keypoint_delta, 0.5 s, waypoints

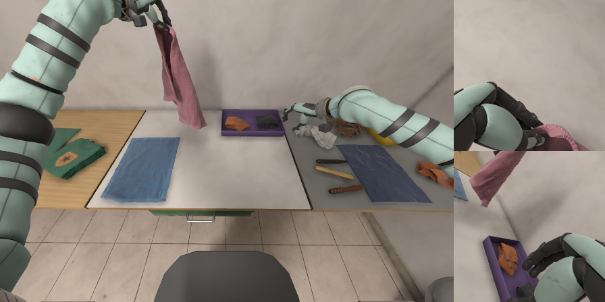R 234 354 446, -15 97 21, -57 -26 78, 37, tips 13 14 104, 18 64 105, 3 64 105. L -181 92 585, 26 77 59, -31 64 -70, 0, tips 12 -32 105, 18 -45 106, 4 -45 106. Base. Head 0 45. Camera 1438, 0 75 66, 100 0 0

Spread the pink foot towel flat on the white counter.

R500500500503501497497499504t500500500i499501500 L500500500501497503499503497t507459473i497529483m501514491 B500500500 E500500
